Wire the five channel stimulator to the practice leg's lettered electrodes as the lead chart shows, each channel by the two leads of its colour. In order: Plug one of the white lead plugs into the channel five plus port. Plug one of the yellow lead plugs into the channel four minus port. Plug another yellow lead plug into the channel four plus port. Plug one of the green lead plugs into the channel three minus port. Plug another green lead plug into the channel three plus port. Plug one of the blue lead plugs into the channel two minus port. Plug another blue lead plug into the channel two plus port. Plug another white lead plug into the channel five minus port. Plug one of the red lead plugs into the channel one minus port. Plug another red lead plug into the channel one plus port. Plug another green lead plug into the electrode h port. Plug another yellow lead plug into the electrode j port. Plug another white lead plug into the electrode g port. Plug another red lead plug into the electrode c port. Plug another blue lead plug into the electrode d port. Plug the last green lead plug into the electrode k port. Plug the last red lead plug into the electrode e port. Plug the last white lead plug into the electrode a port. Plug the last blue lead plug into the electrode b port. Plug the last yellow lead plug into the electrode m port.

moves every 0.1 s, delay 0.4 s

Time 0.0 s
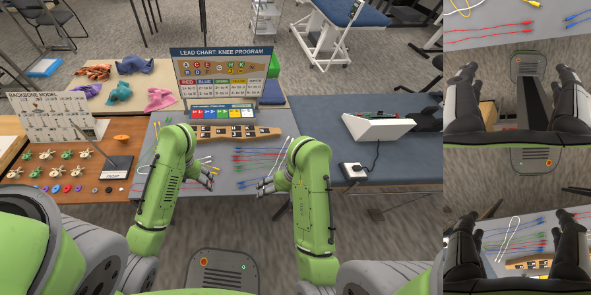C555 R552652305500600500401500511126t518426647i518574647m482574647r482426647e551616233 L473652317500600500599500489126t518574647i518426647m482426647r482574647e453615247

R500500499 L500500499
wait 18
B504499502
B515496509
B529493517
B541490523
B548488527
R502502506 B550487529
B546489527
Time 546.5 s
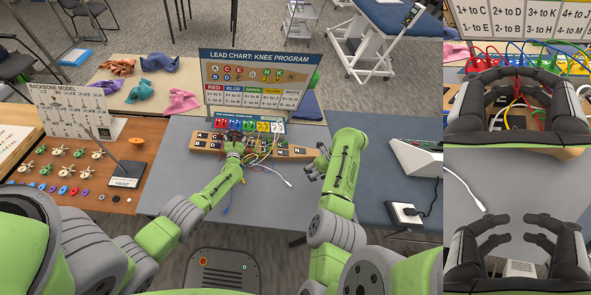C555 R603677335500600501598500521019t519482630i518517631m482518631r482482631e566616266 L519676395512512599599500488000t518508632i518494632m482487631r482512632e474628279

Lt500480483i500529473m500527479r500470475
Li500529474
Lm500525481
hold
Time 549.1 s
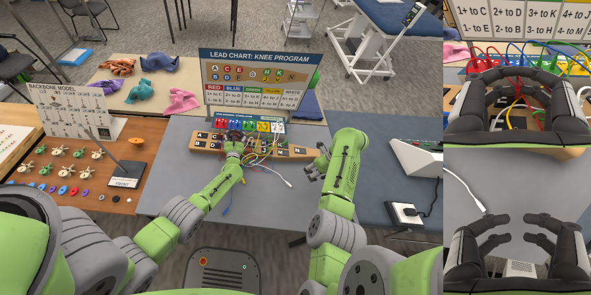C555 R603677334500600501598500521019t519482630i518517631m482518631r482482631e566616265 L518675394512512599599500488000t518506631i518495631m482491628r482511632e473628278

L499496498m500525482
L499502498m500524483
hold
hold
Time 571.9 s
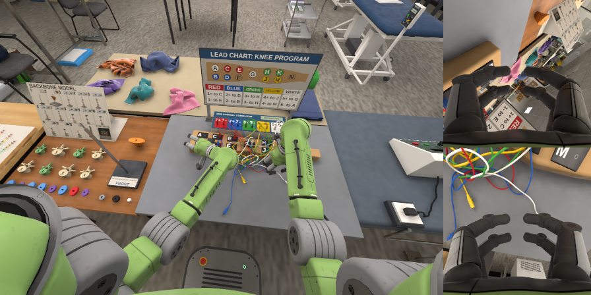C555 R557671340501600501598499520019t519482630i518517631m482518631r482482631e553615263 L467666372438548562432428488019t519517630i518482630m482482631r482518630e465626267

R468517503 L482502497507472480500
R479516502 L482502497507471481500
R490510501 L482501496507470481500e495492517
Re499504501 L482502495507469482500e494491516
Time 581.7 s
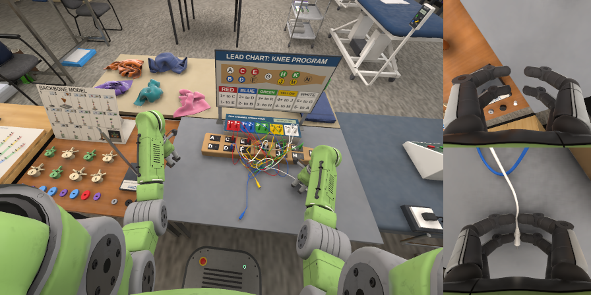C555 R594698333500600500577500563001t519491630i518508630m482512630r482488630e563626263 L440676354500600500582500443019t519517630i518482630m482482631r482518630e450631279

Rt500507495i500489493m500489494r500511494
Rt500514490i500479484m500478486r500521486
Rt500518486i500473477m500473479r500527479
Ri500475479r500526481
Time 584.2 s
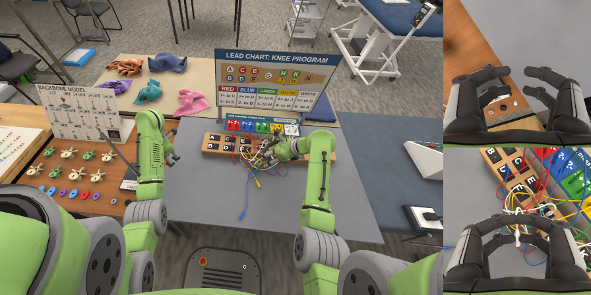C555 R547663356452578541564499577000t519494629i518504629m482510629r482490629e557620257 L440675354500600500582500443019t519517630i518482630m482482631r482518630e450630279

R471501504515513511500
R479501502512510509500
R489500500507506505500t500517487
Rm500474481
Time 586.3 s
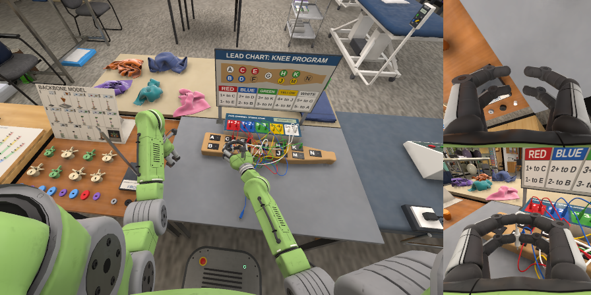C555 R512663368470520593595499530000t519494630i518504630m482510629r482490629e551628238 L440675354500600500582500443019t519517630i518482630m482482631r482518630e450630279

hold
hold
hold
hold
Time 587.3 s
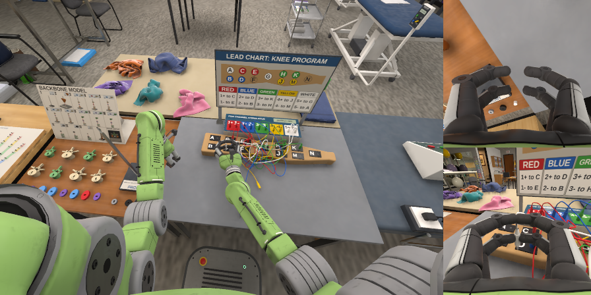C555 R506663370483510598599500517000t519494630i518504630m482510629r482490629e547622247 L440676354500600500582500443019t519517630i518482630m482482631r482518630e450631279

R494499501
R494500501r500526481
R495500501
R495499502
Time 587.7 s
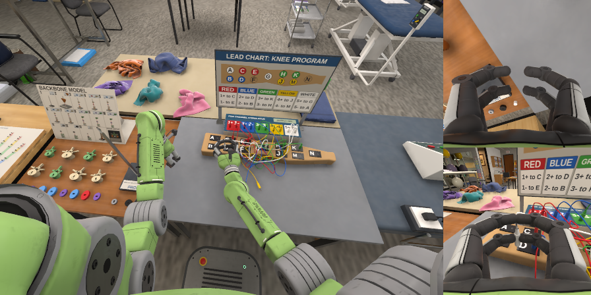C555 R504664371483510598599500517000t519494630i518504630m482510629r482490629e546622248 L440676354500600500582500443019t519517630i518482630m482482631r482518630e450631279

R494499501
R494500501
R494500501
R494499501
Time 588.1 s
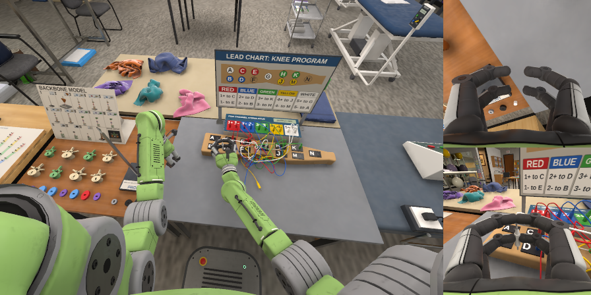C555 R502664372483510598599500517000t519494630i518504630m482510629r482490629e545622250 L440676354500600500582500443019t519517630i518482630m482482631r482518630e450631279

R494499501
R494499502
R494499502
R494499501
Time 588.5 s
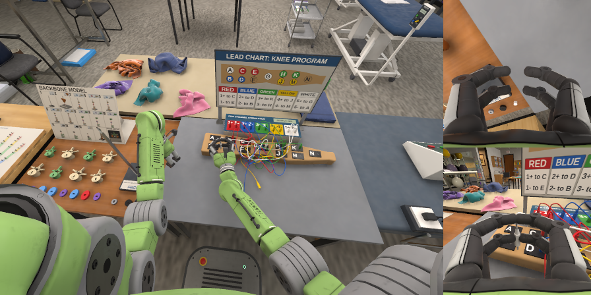C555 R499664373483510598599500517000t519494630i518504630m482510629r482490629e544622251 L440676354500600500582500443019t519517630i518482630m482482631r482518630e450631279

R494499501
R493499501
R494499501
hold
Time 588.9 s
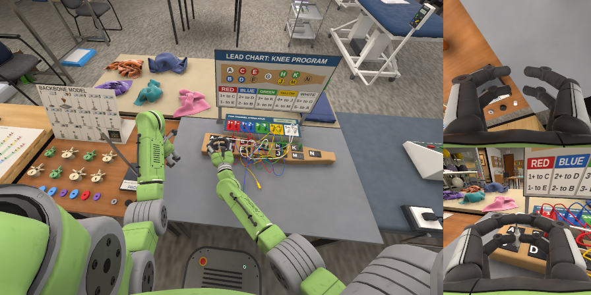C555 R497664374484510598599500516000t519494630i518504630m482510629r482490629e542622253 L440676354500600500582500443019t519517630i518482630m482482631r482518630e450631279

hold
hold
hold
hold
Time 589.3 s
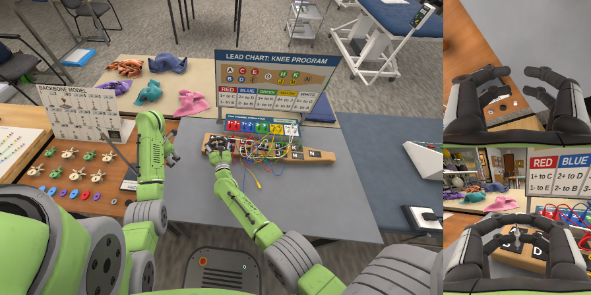C555 R495664374484510598599500517000t519494630i518505630m482510629r482490629e541622254 L440676354500600500582500443019t519517630i518482630m482482631r482518630e450631279

hold
R498499503501501500500
R497499507502503500500
R497500511503503500500
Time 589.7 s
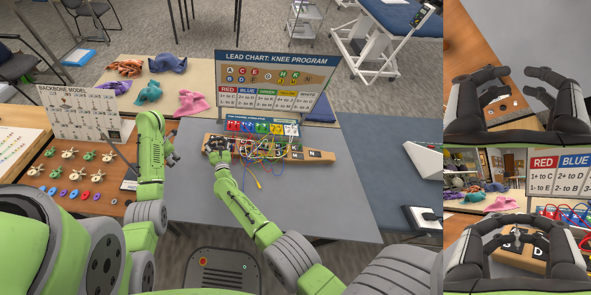C555 R495664374483510598599500517000t519494630i518505630m482510629r482490629e541622254 L440676354500600500582500443019t519517630i518482630m482482631r482518630e450631279

R497500514503504500500
R497501517503504500500
R497501518503504500500
R498501518503505500500e488508519 Le500499501
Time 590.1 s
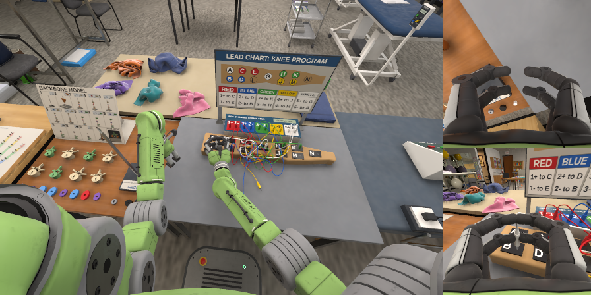C555 R494664376485509599599501515000t519494630i518505630m482510629r482490629e540622256 L440676354500600500582500443019t519517630i518482630m482482631r482518630e449631279

R499502518503505500500i500473477
R500503518502504499500
R501504517502503499500
R502506515501503500500
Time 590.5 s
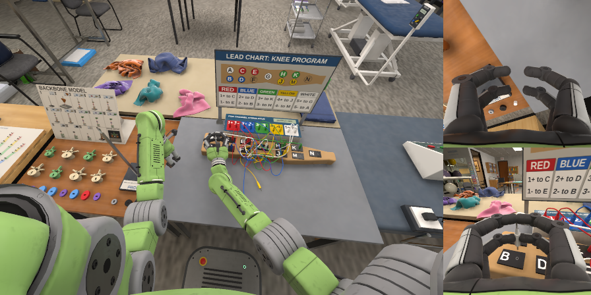C555 R494665383491504599600500509000t519494630i518505630m482510629r482490629e535624263 L440676354500600500582500443019t519517630i518482630m482482631r482518630e450631279

R503505513501502500500
R503504509
R503503506
R502501503
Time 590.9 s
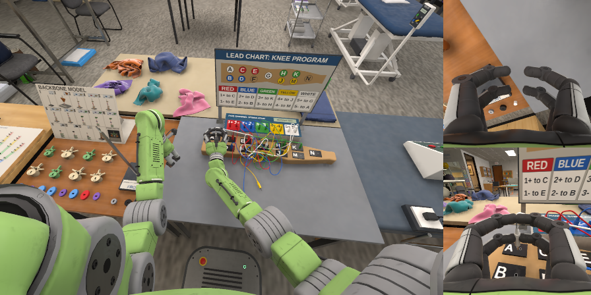C555 R494666391497501600600500503000t519494630i518505630m482510629r482490629e531626271 L440675354500600500582500443019t519517630i518482630m482482631r482518630e450629279

R501500500
hold
hold
hold
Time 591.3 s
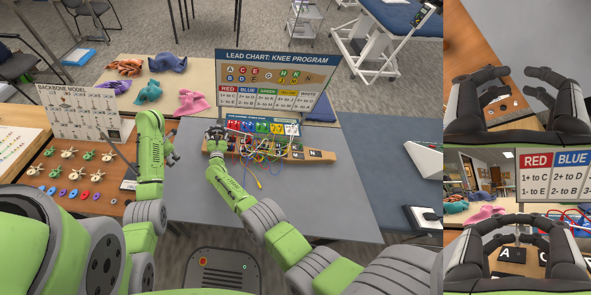C555 R496668395499500600600500501000t519494630i518504630m482510629r482490629e529626276 L440675354500600500582500443019t519517630i518482630m482482631r482518630e450629279

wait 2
R500500499
R500503499
R500504499
R500504499
R500502499
R500502499
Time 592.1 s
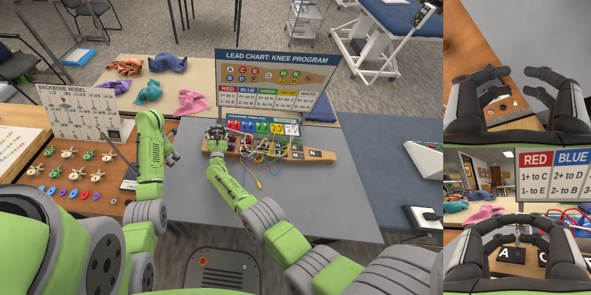C555 R496668395499500600600500501000t519494630i518504630m482510629r482490629e529626276 L440675354500600500582500443019t519517630i518482630m482482631r482518630e450629279

R501502499
hold
R501500499
R500500500
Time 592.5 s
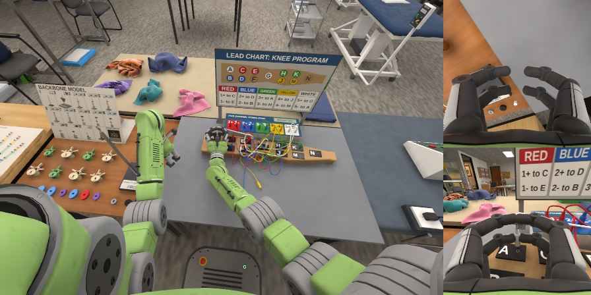C555 R496670395499500600600500501000t519494630i518504630m482510629r482490629e528626277 L440675354500600500582500443019t519517630i518482630m482482631r482518630e450629279

R500501499
R500501499
hold
R500501499
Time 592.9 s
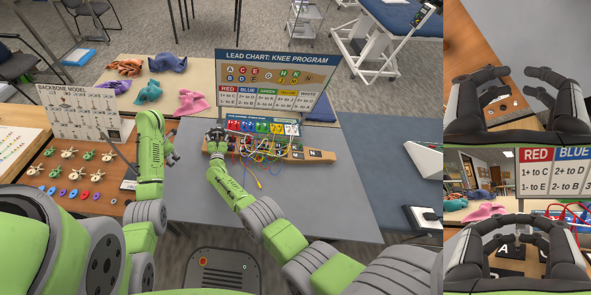C555 R496671395499500600600500501000t519494630i518504630m482510629r482490629e528627278 L440675354500600500582500443019t519517630i518482630m482482631r482518630e450629279

R500502499
hold
R501502499
hold
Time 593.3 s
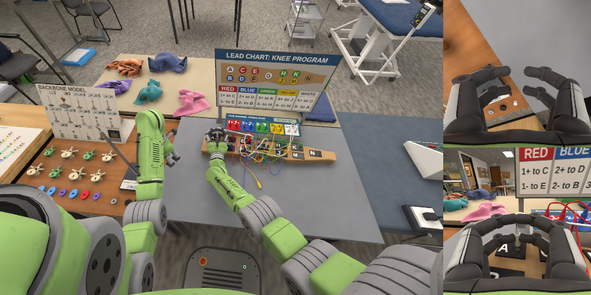C555 R496672395499500600600500501000t519494630i518504630m482510629r482490629e528627278 L440675354500600500582500443019t519517630i518482630m482482631r482518630e450629279

hold
hold
R501506498
R501510497
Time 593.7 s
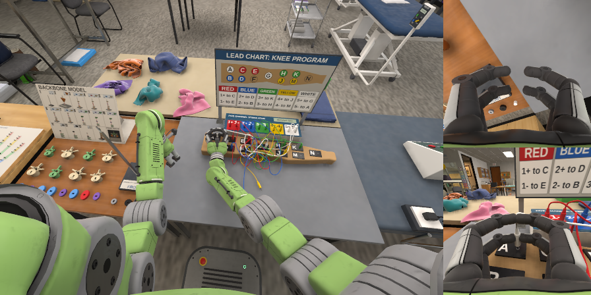C555 R496672395499500600600500501000t519494630i518504630m482510629r482490629e528627279 L440675354500600500582500443019t519517630i518482630m482482631r482518630e450629279

R501511497
R501512497
R502513497
R502514496
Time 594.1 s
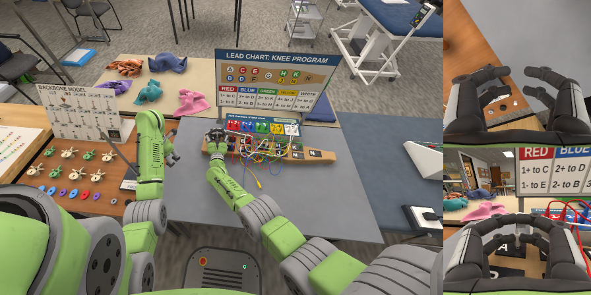C555 R496673395499500600600500501000t519494630i518504630m482510629r482490629e528627279 L440675354500600500582500443019t519517630i518482630m482482631r482518630e450629279

hold
R502509497
R502505498m500473480
R501500499
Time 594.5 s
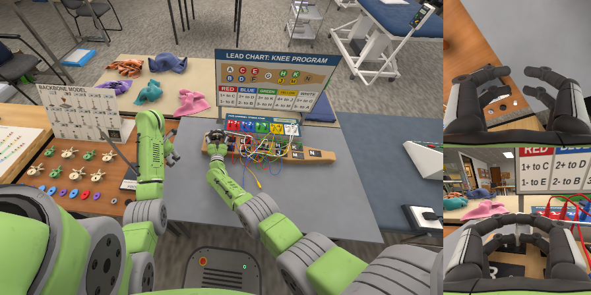C555 R496675396499499600600500501000t519494630i518504630m482510629r482490629e527628281 L440675354500600500582500443019t519517630i518482630m482482631r482518630e450630280

R501498499
R501496500
hold
hold
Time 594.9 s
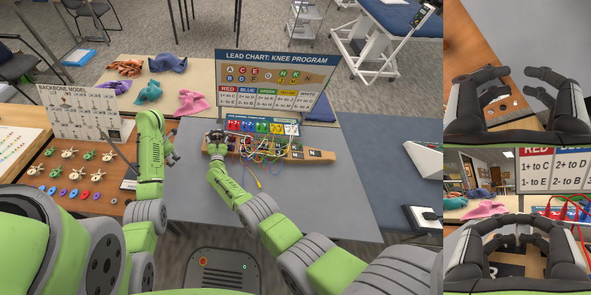C555 R496675396499500600600500501000t519494630i518504630m482510629r482490629e527627281 L440675354500600500582500443019t519517630i518482630m482482631r482518630e450630280

hold
R501498499t500516487i500476480m500476483r500524483
R501500499t500506494i500489491m500487492r500513492
Rt500493499i500506499m500502500r500498500
Rt500489501i500513501m500508502r500492502
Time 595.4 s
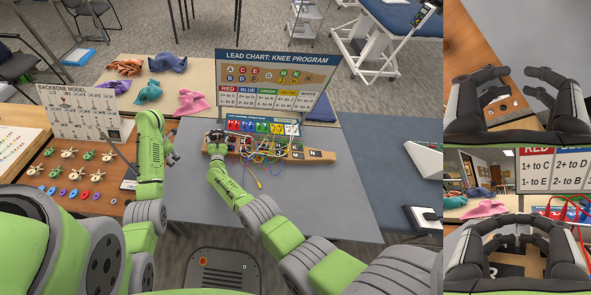C555 R496675395499500600600500501000t519494630i518504630m482510629r482490629e528627279 L441675354500600500582500443019t519517630i518482630m482482631r482518630e450629279

Rt500488503i500515502m500509502r500492502
Rt500494501i500512501m500508501r500492501
R502500496i500508501m500503500r500497500
R502499491i500502501m500499500r500500499
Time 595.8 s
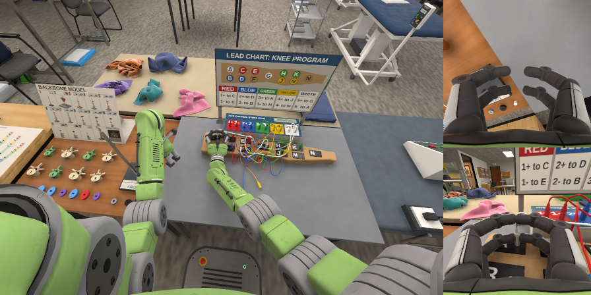C555 R496675395499500600600500501000t519491629i518506629m482511629r482489629e527628279 L441675354500600500582500443019t519517630i518482630m482482631r482518630e450629279

R501497484i500499500r500501500
R501494480i500497500m500499500e508506479
R501495485e506504485
Re501501495
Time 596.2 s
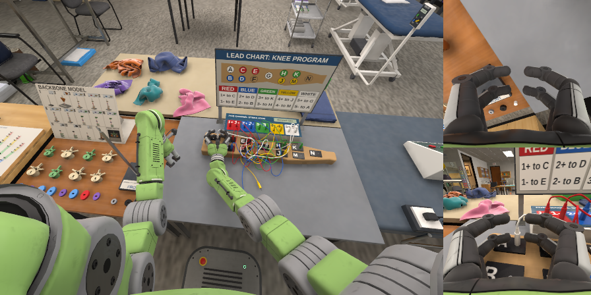C555 R496675394499500600600500501022t519482630i518520631m482519631r482481631e528628279 L441675354500600500582500443019t519517630i518482630m482482631r482518630e450629279

hold
hold
R501496485
R501492469 L502498499500501500500
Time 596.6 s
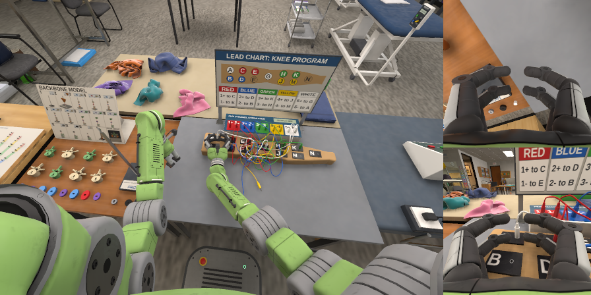C555 R496674389499500600600500501020t519482630i518518631m482518631r482482630e530630272 L440676354500600500582500443019t519517630i518482630m482482631r482518630e450630279

R501490461 L507493501500505500500
R503486462501501500500 L514488503501511500500
R511478469 L518489503500519500500
R521471477501503500500 L519493502500527500500
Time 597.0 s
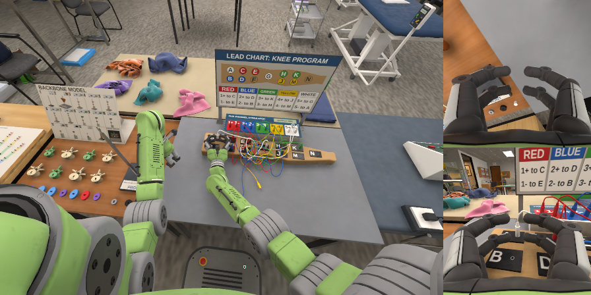C555 R496674384499500600600500501019t519482630i518517631m482518631r482482631e531630269 L441676354500600500582500442019t519517630i518482630m482482631r482518630e450630278

R534473481501509498500 L520495500500533500500
R546480482500515495500 L521496498500535500500
R553487483497520493500 L520497497500536500500
R557491485493524492500 L519497497500537500500
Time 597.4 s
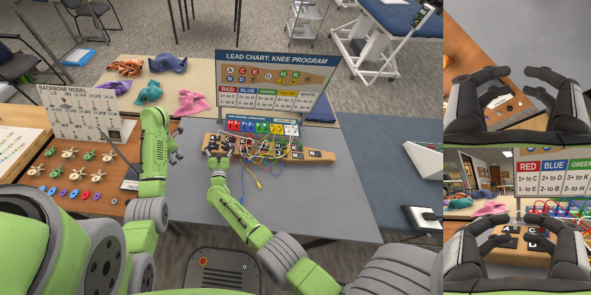C555 R499666371500500600600500500019t519482630i518517631m482518631r482482631e539630255 L446673356500600500568500427019t519517630i518482630m482482631r482518630e451628281

R558495487486526492500 L519498496500537500500
R557497489481526493500 L519498496500537500500
R554499490476525496500e499487506 L518499496500536499500
R552500491473522499500e499494508 L517499495500536499500
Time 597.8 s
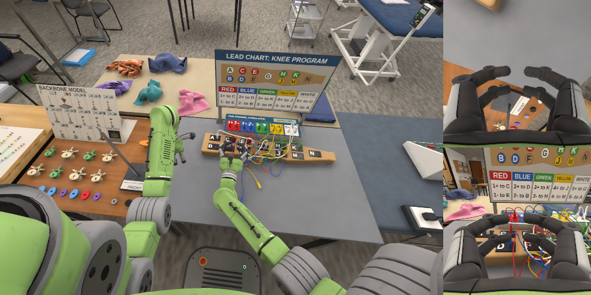C555 R519659364522503598597492478019t519482630i518517631m482518631r482482631e545626246 L454671355500600500523500403019t519517630i518482630m482482631r482518630e453626280

R549501492470519503500e500497511 L517499495500537500500
R548502493469516506500e499498516 L517499495501537500500
R548503493469513510500e501498520 L517499494500536500500
R549504493469510514500e503498525 L517499494500536500500
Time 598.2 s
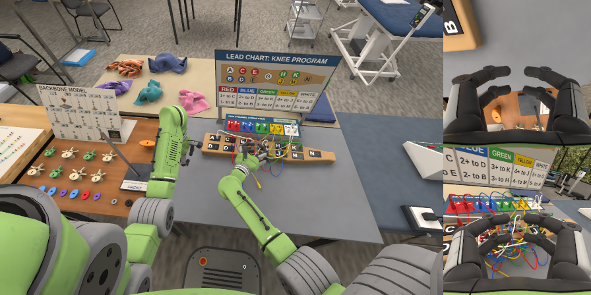C555 R543659359554526580584474452019t519482630i518517631m482518631r482482631e546620246 L462671354500600500469500405019t519517630i518482630m482482631r482518630e456624279

R551506494471506519500e508497527 L517499494500537500500
R553508494475503523500 L516500493500537500500
R556508493481498527500 L516500493500537500500
R559511491487494528500 L517500493500536500500
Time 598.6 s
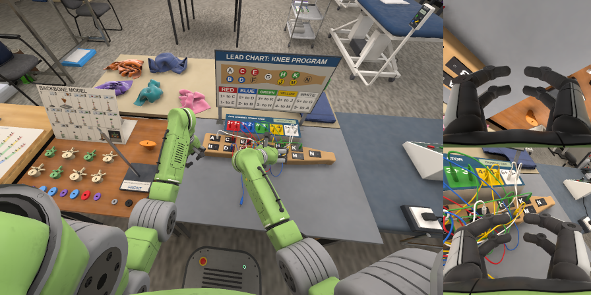C555 R564662356563561548577460450019t519482630i518517631m482518631r482482631e547619251 L469671352500600500425500434019t519517630i518482630m482482631r482518630e458623277

R556513491495492526500 L517499493500536500500
R549515492501492521500 L516500492500537500500
R537518493503494513500 L515500492500537500500
R526519495503497507500 L515501492499536500500
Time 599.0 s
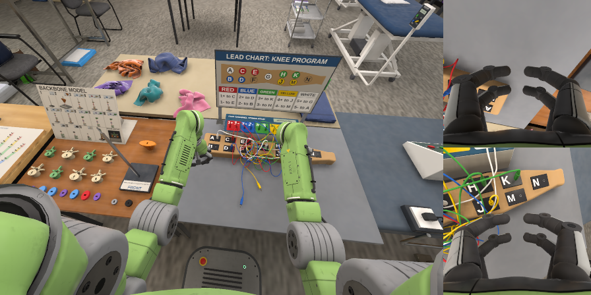C555 R586667352536591522589474462019t519482630i518517631m482518631r482482631e553616261 L476671349500600500401500483019t519517630i518482630m482482631r482518630e459621275

R513512497 L515501493499536499500
L515501493500537499500
R499499499e499502500 L514501492500537500500e503493496
L514500491500537500500
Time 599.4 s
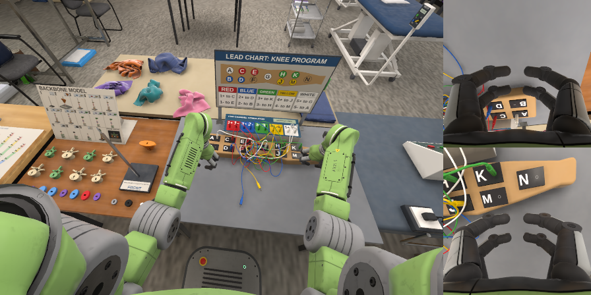C555 R603674350509597524596498471019t519482630i518517631m482518631r482482631e564615265 L483671346500600500407500536019t519517630i518482630m482482631r482518630e460619273

L515500491500536499500
L515501491500536499500
L515501491500537500500
L514501491500537500500e503501497
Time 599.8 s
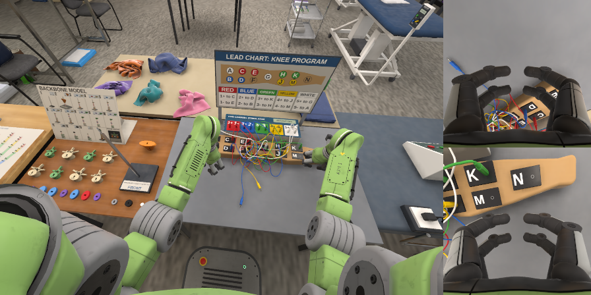C555 R606677349508597525596500471019t519482630i518517631m482518631r482482631e566617265 L489673343500600499439500579019t519517630i518482630m482482631r482518630e462618272

L514501490500536500500
L515501490500536499500
L515501490500537499500e503502498
Re501497501 L514501489500537500500e503504498
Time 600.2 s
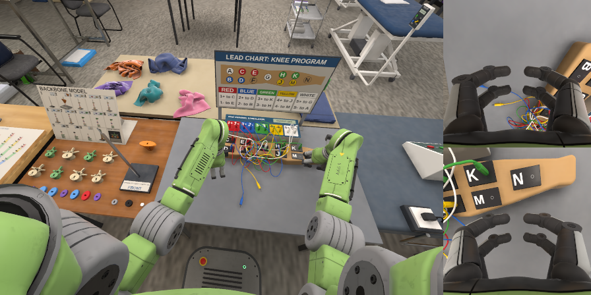C555 R606677350508597525596500471019t519482630i518517631m482518631r482482631e565617265 L496673340499600499489501599019t519517630i518482630m482482631r482518630e463616271

L514501489500536500500
L515501490500537499500e503501498
L514503489500537499500e503502498
L514502488500536500500e503500497
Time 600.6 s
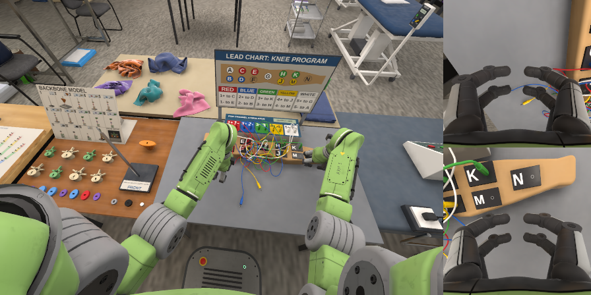C555 R606676350508597525596500471019t519482630i518517631m482518631r482482631e565616265 L502673336500600500542501591019t519517630i518482630m482482631r482518630e465615269

L515501488500536500500
L514502487500537500500
Re500499501 L514503487500537499500e503504497
L515503486500537499500
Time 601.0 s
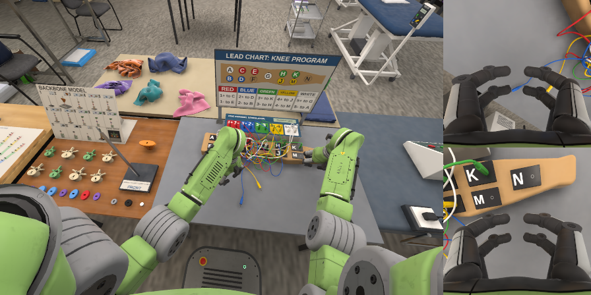C555 R606676350508597525596500471019t519482630i518517631m482518631r482482631e565616265 L509674332500600500582500557019t519517630i518482630m482482631r482518630e466616268

L515503485500536500500
L514503484500536500500
L514504483500533499500
L513504483500528499500
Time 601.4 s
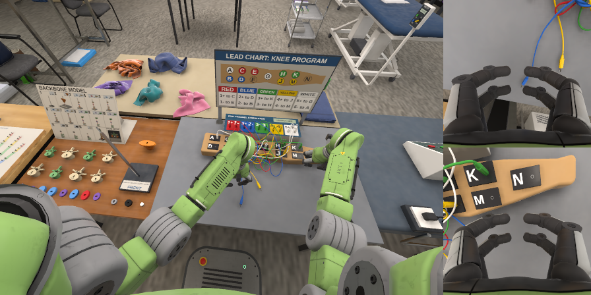C555 R606676350508597525596500471019t519482630i518517631m482518631r482482631e565615265 L515675327499600500600501506019t519517630i518482630m482482631r482518630e467616267

L510505483500520500500
L507506483500513500500
L503504489500507499500
L500501496e500507500
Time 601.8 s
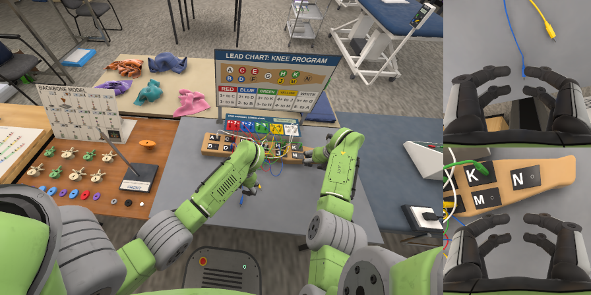C555 R606676350508597525596500471019t519482630i518517631m482518631r482482631e565615265 L522677320500600500590500457019t519517630i518482630m482482631r482518630e468615265

hold
Le502506501
Le502506502
hold
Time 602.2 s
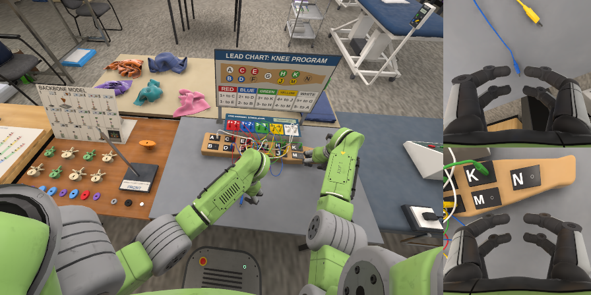C555 R606676350508597525596500471019t519482630i518517631m482518631r482482631e565615265 L525678315500600501581501442019t519517630i518482630m482482631r482518630e468616262

hold
hold
hold
hold
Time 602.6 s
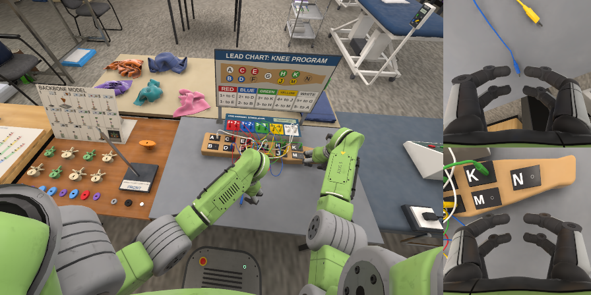C555 R606676350508597525596500471019t519482630i518517631m482518631r482482631e565615265 L525679315500600500581500442019t519517630i518482630m482482631r482518630e468617262

R498499499 L498499498
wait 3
B499500500
B491499500
B477498501
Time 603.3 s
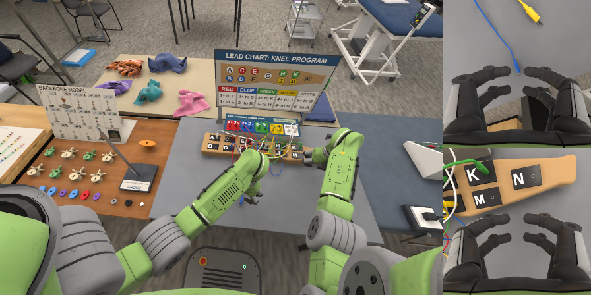C555 R605676350508597525596500471019t519482630i518517631m482518631r482482631e565615265 L524678315500600500581500442019t519517630i518482630m482482631r482518630e468617262

L499499497500500500500 B468496501
L499497494 B470496500
B482498500
hold
hold
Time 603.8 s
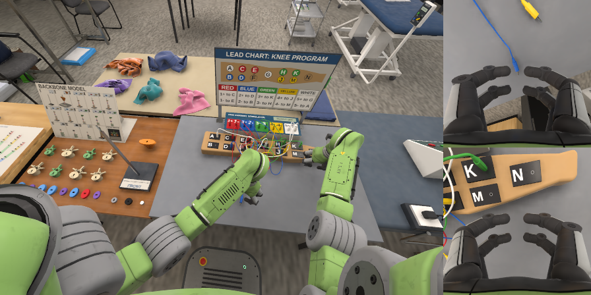C555 R605676348508597524596500471019t519482630i518517631m482518631r482482631e565615262 L524679313500600500581500442019t519517630i518482630m482482631r482518630e467617259

hold
hold
hold
hold
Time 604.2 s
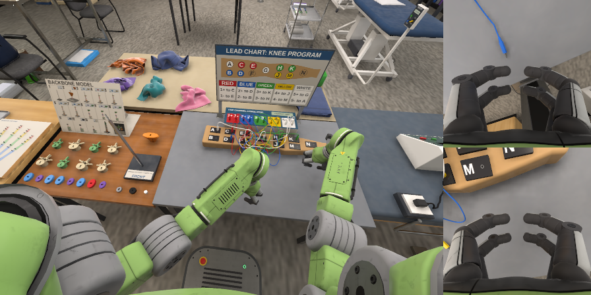C554 R605674352508596526596500471019t519482630i518517631m482518631r482482631e565615270 L524678317500600501581501442019t519517630i518482630m482482631r482518630e468617267

hold
hold
hold
hold
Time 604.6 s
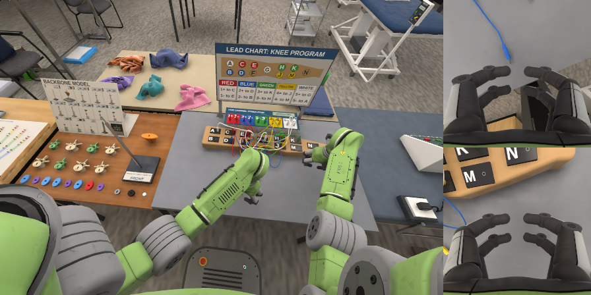C555 R605676349508597525596500471019t519482630i518517631m482518631r482482631e565615263 L524679314500600500581500442019t519517630i518482630m482482631r482518630e468617261

Re500495500 L499504510500494500500
L499508520500487500500
L500511525500484500500
L500513526501484500500
